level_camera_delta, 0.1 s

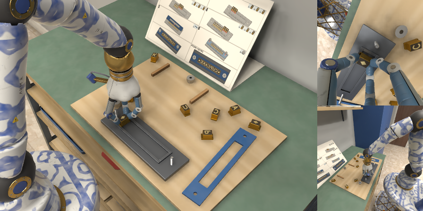R -108 716 656, 0 100 0, 74 0 68, 17, tips 0 -34 147, 6 4 146, -7 4 146. Base. Camera 778, -2 72 69, 100 2 0

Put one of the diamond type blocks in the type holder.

R502503502499498501485t500507498i496495497m503496498 B500500500
